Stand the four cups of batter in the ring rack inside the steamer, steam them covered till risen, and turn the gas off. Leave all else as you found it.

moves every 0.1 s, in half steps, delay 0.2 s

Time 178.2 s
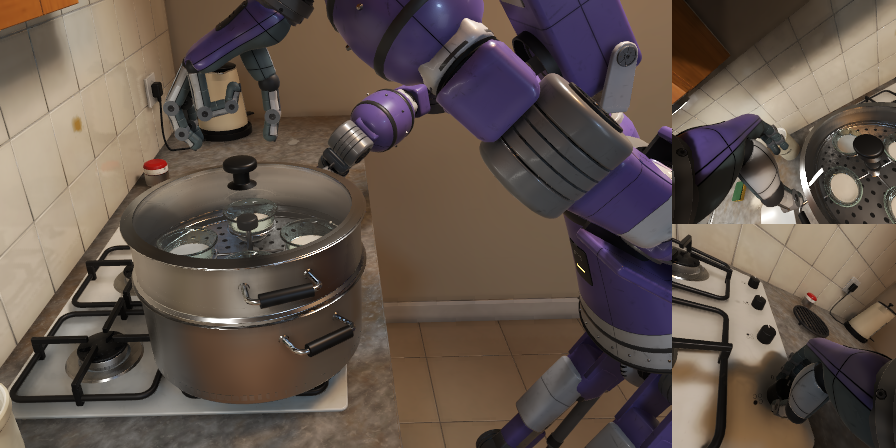C528 R481651539499600500420499560026t515527624i524568625m506569625r490543556e554590577 L470554403500600500599500514064t515493625i524414626m507414625r490460566e544548369

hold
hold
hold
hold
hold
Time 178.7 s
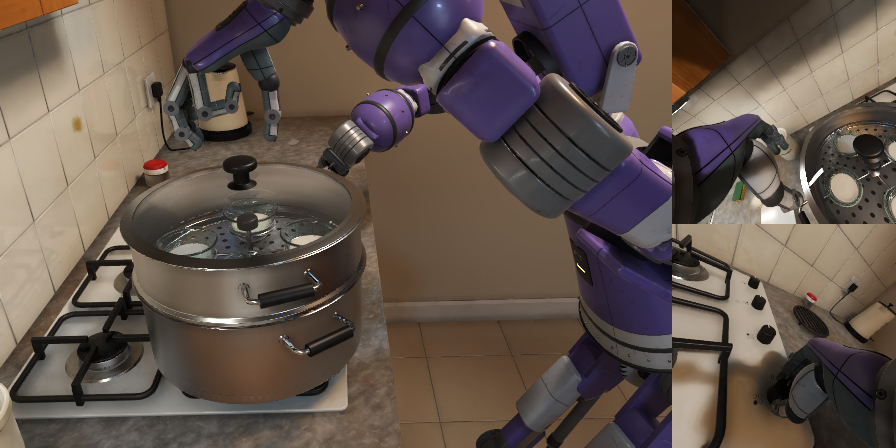C528 R481651539499600500420499560026t515527624i524568625m506569625r490543556e554590577 L470554403500600500599500514064t515493625i524414626m507414625r490460566e544548369

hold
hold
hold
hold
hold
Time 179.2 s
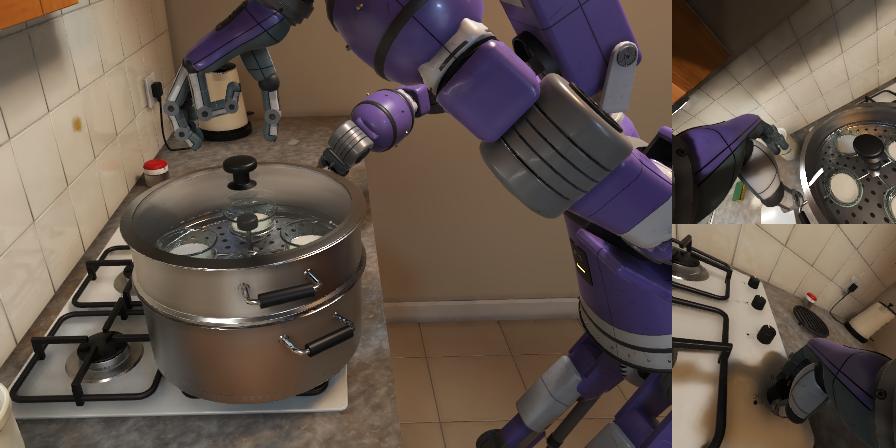C528 R481651539499600500420499560026t515527624i524568625m506569625r490543556e554590577 L470554403500600500599500514064t515493625i524414626m507414625r490460566e544548369

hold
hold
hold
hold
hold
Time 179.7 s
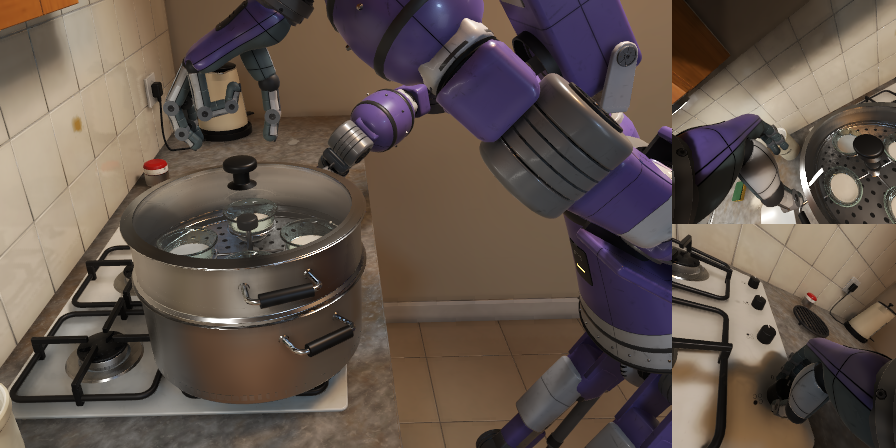C528 R481651539499600500420499560026t515527624i524568625m506569625r490543556e554590577 L470554403500600500599500514064t515493625i524414626m507414625r490460566e544548369

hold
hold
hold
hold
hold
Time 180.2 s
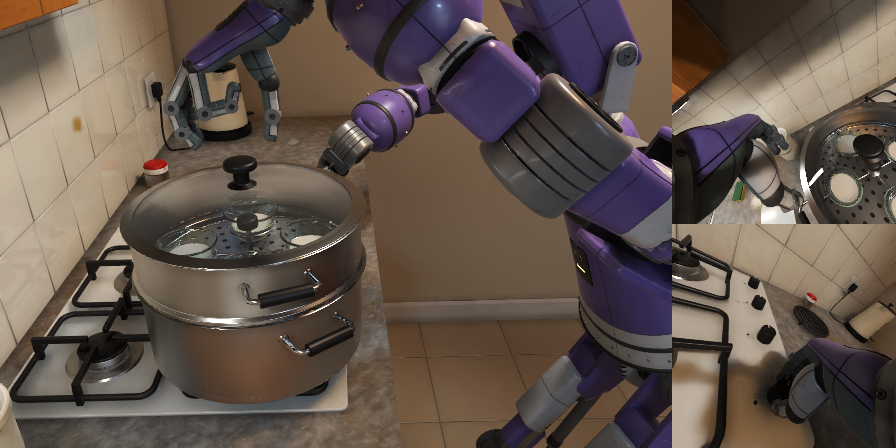C528 R481651539499600500420499560026t515527624i524568625m506569625r490543556e554590577 L470554403500600500599500514064t515493625i524414626m507414625r490460566e544548369

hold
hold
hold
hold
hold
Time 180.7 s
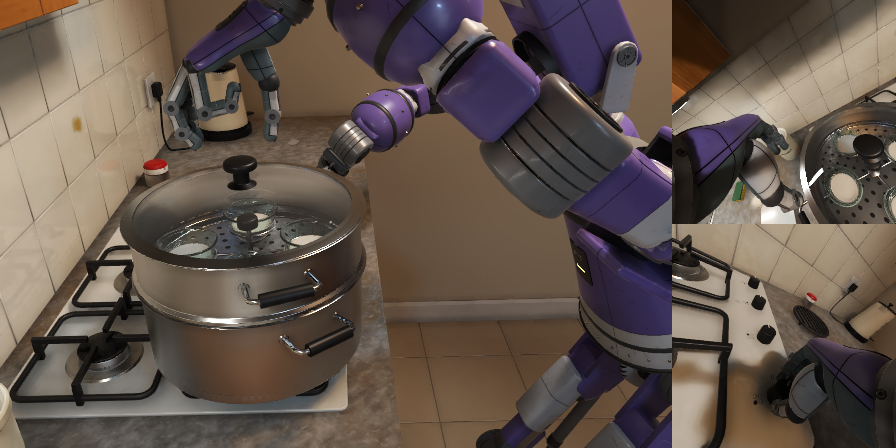C528 R481651539499600500420499560026t515527624i524568625m506569625r490543556e554590577 L470554403500600500599500514064t515493625i524414626m507414625r490460566e544548369

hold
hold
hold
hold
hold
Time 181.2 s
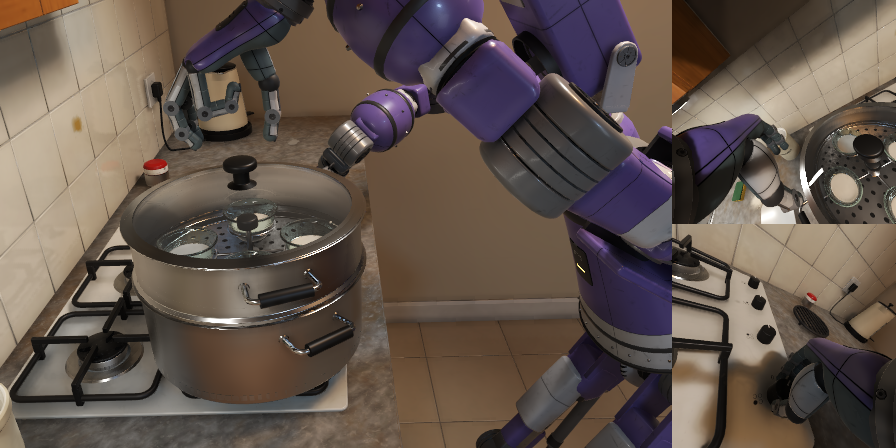C528 R481651539499600500420499560026t515527624i524568625m506569625r490543556e554590577 L470554403500600500599500514064t515493625i524414626m507414625r490460566e544548369

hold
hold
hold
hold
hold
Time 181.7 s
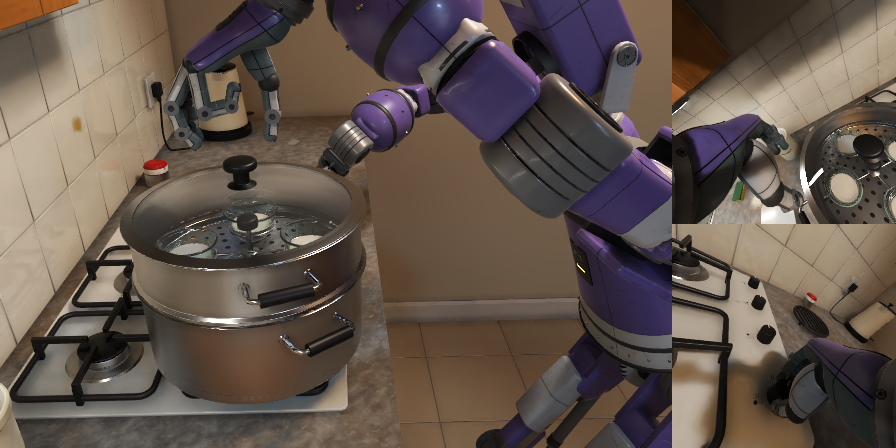C528 R481651539499600500420499560026t515527624i524568625m506569625r490543556e554590577 L470554403500600500599500514064t515493625i524414626m507414625r490460566e544548369

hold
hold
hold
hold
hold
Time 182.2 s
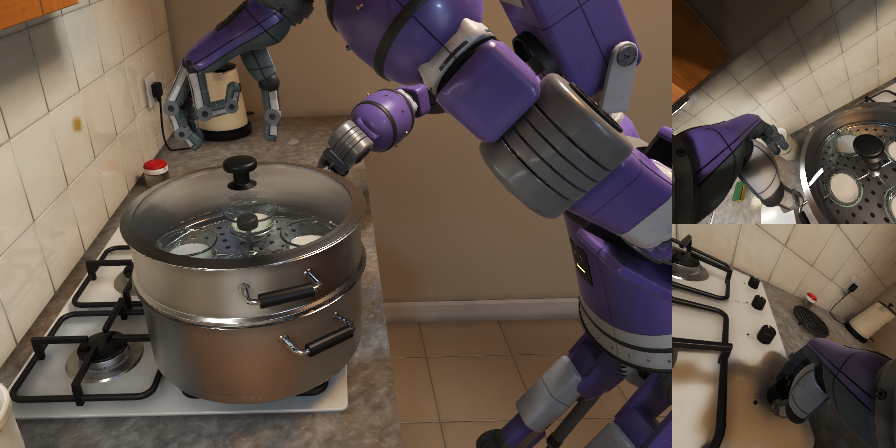C528 R481651539499600500420499560026t515527624i524568625m506569625r490543556e554590577 L470554403500600500599500514064t515493625i524414626m507414625r490460566e544548369

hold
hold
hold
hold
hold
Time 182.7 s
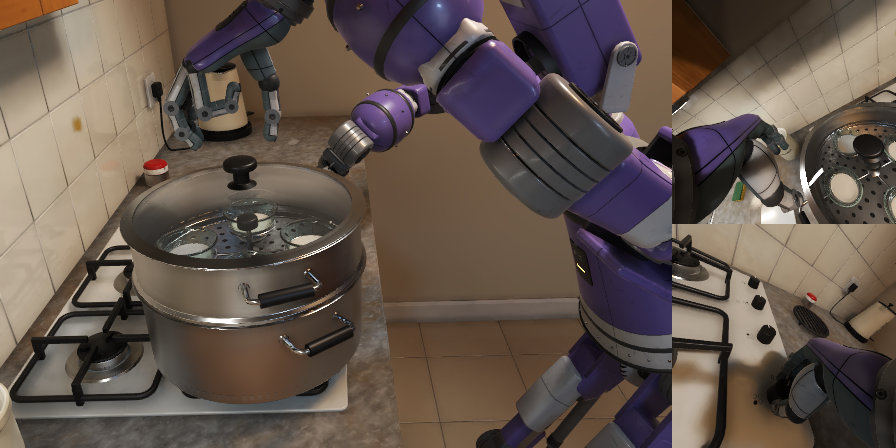C528 R481651539499600500420499560026t515527624i524568625m506569625r490543556e554590577 L470554403500600500599500514064t515493625i524414626m507414625r490460566e544548369

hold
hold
Rt500526491m500488496
hold
hold
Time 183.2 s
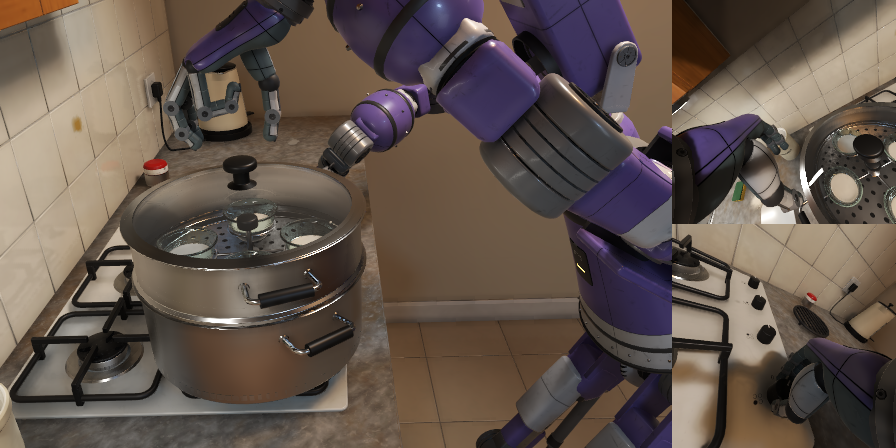C528 R481651539499600500420499560026t515527624i524568625m506569625r490543556e554590577 L470554403500600500599500514064t515493625i524414626m507414625r490460566e544548369

hold
hold
hold
hold
hold
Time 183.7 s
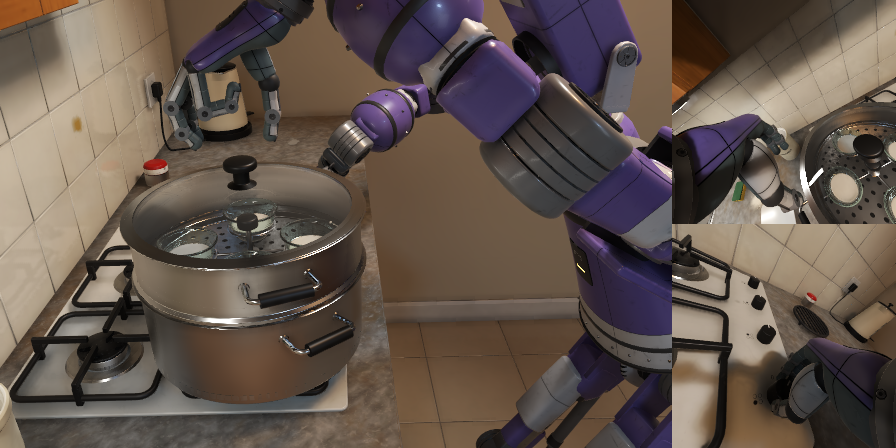C528 R481651539499600500420499560026t515527624i524568625m506569625r490543556e554590577 L470554403500600500599500514064t515493625i524414626m507414625r490460566e544548369

hold
hold
hold
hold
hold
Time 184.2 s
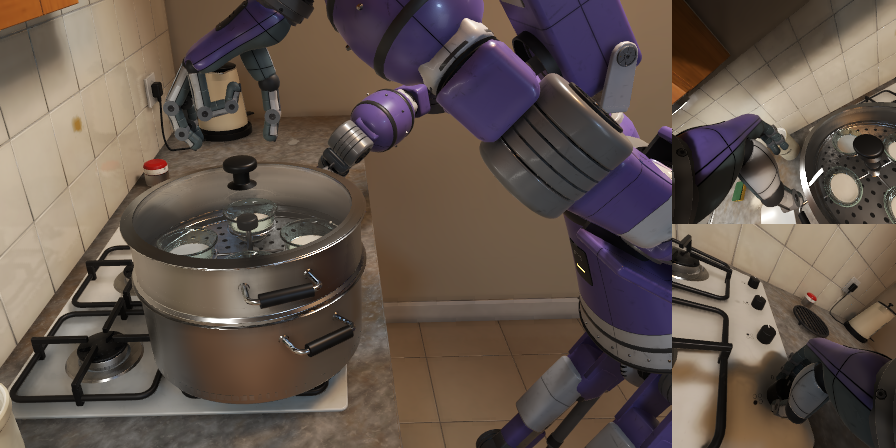C528 R481651539499600500420499560026t515527624i524568625m506569625r490543556e554590577 L470554403500600500599500514064t515493625i524414626m507414625r490460566e544548369

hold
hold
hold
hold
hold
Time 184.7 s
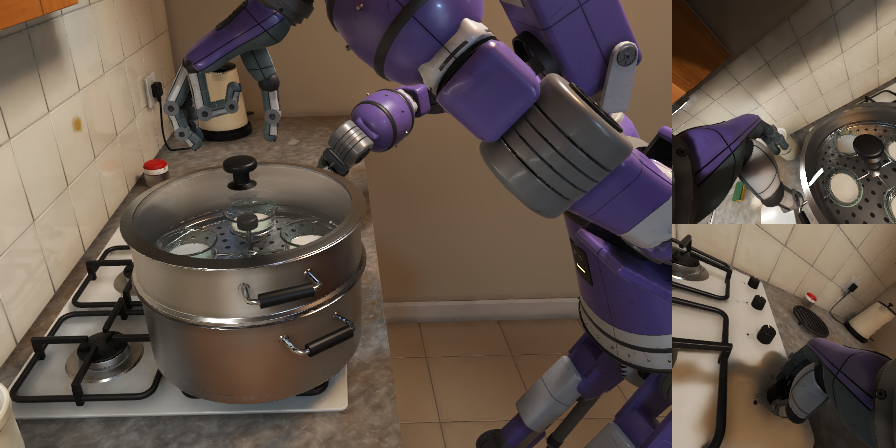C528 R481651539499600500420499560026t515527624i524568625m506569625r490543556e554590577 L470554403500600500599500514064t515493625i524414626m507414625r490460566e544548369

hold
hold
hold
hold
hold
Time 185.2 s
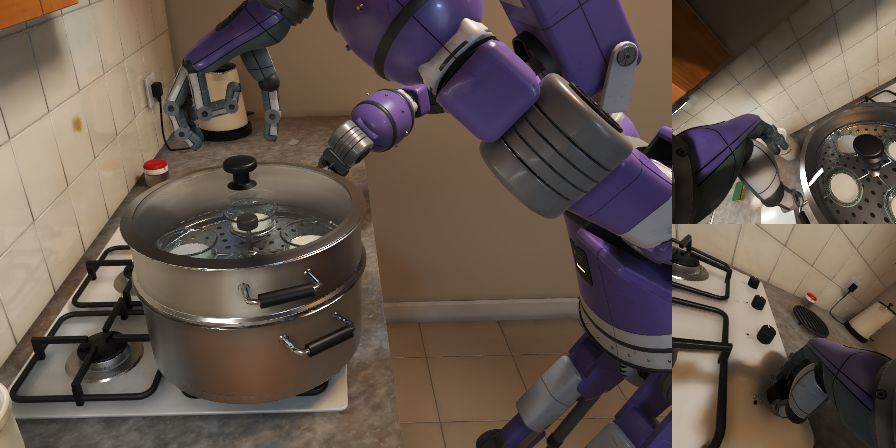C528 R481651539499600500420499560026t515527624i524568625m506569625r490543556e554590577 L470554403500600500599500514064t515493625i524414626m507414625r490460566e544548369

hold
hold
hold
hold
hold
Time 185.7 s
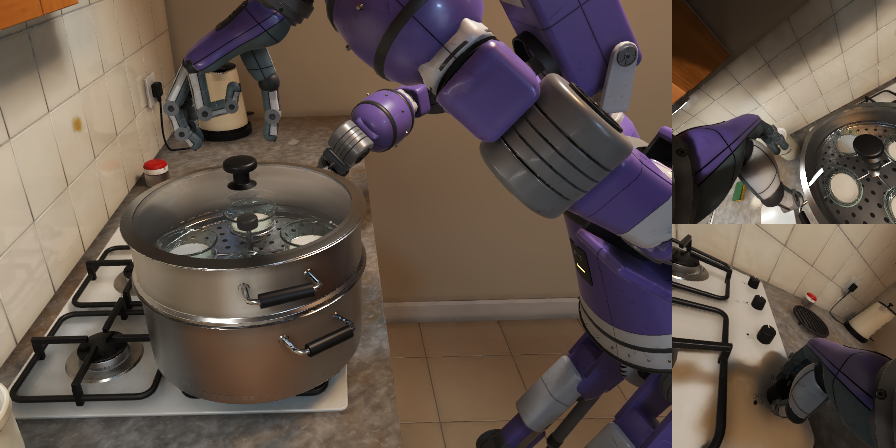C528 R481651539499600500420499560026t515527624i524568625m506569625r490543556e554590577 L470554403500600500599500514064t515493625i524414626m507414625r490460566e544548369

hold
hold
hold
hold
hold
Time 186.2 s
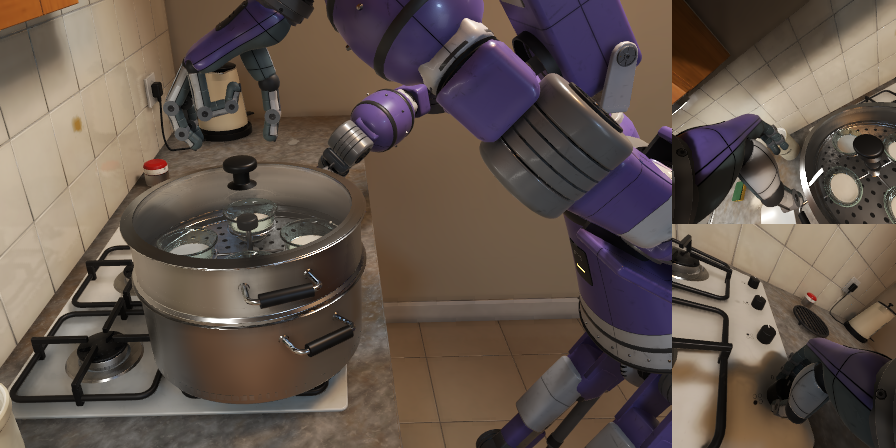C528 R481651539499600500420499560026t515527624i524568625m506569625r490543556e554590577 L470554403500600500599500514064t515493625i524414626m507414625r490460566e544548369

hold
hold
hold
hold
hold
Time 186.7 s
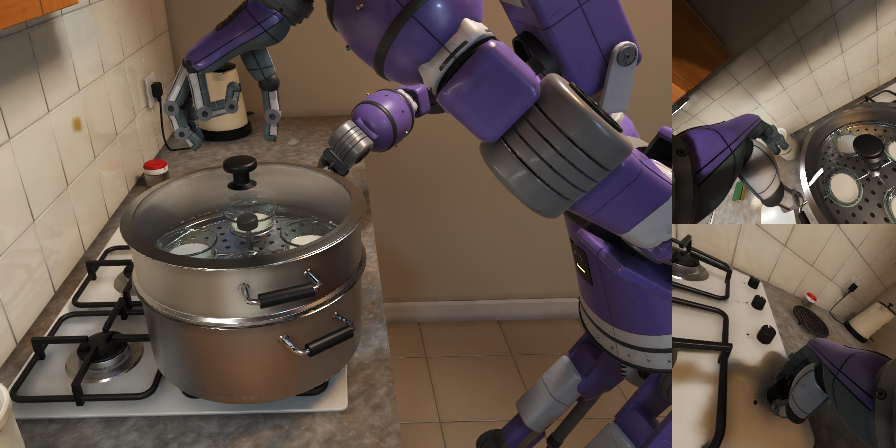C528 R481651539499600500420499560026t515527624i524568625m506569625r490543556e554590577 L470554403500600500599500514064t515493625i524414626m507414625r490460566e544548369

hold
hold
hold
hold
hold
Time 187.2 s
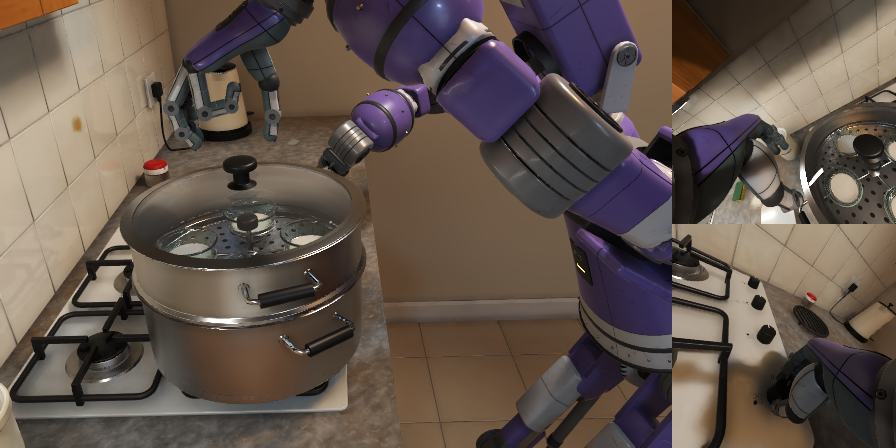C528 R481651539499600500420499560026t515527624i524568625m506569625r490543556e554590577 L470554403500600500599500514064t515493625i524414626m507414625r490460566e544548369

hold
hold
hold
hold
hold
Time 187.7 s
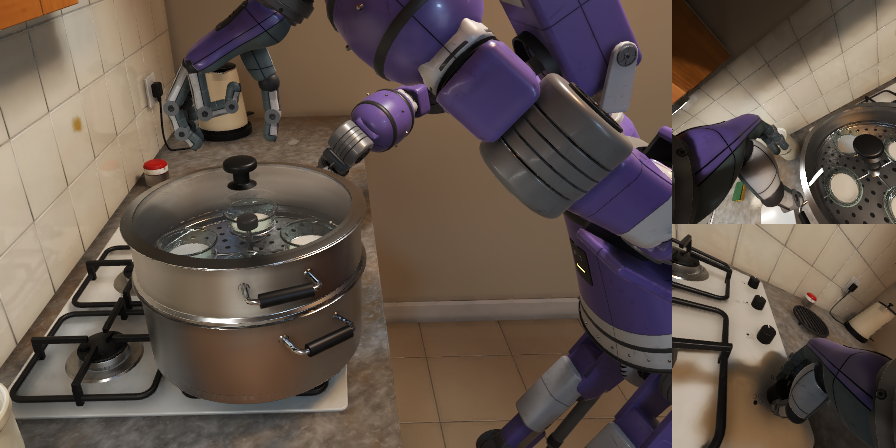C528 R481651539499600500420499560026t515527624i524568625m506569625r490543556e554590577 L470554403500600500599500514064t515493625i524414626m507414625r490460566e544548369

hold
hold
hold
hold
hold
